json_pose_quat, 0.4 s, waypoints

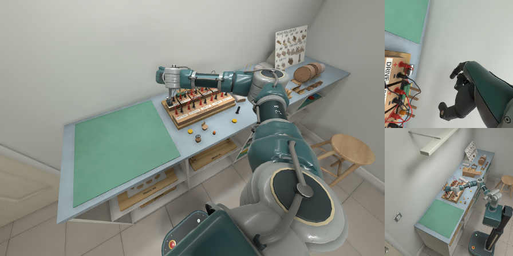R 699 -315 1011, 50 -67 -55, 80 59 0, 41, tips 15 8 117, 15 86 118, 6 44 74, -10 40 66, -21 39 60. Base. Head -36 52. Camera 116 -48 1397, 50 -36 -79, -58 -81 0
{"arm": {"position": [0.699, -0.315, 1.011], "rotation": [0.426, 0.396, 0.785, -0.214], "gripper": 0.041, "thumb": [0.015, 0.008, 0.117], "index": [0.015, 0.086, 0.118], "middle": [0.006, 0.044, 0.074], "ring": [-0.010, 0.040, 0.066], "little": [-0.021, 0.039, 0.060]}, "base": [0.000, 0.000, 0.000], "head": [-0.621, 0.900]}

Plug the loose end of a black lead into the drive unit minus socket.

{"arm": {"position": [0.664, -0.352, 1.093], "rotation": [0.425, 0.397, 0.785, -0.215]}, "head": [-0.622, 0.902]}
